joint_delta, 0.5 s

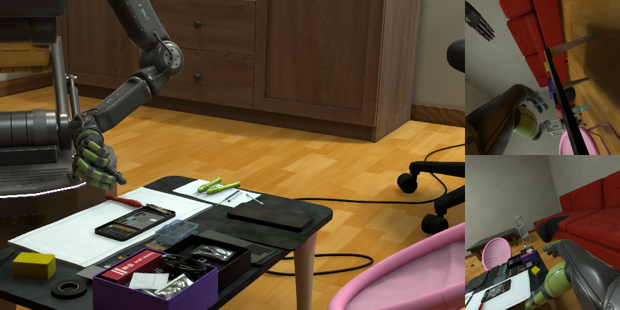R joints 30 38 -24 82 101 -42 1, 579 -169 519, 6 86 -50, 97 6 22, 96, tips 15 -12 123, 21 106 124, 4 106 125, -13 107 122, -28 104 102. L joints 4 31 -57 92 -76 -57 42, 448 208 316, 73 62 -29, -68 70 -20, 21, tips 15 -29 124, 24 -65 125, 6 -65 125, -10 -41 66, -21 -39 60. Torso joints 14. Camera 1878 70 796, -93 25 -28, 25 97 2

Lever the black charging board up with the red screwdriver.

L523569548625767557343501i500500500m500500500r500500500l501500499
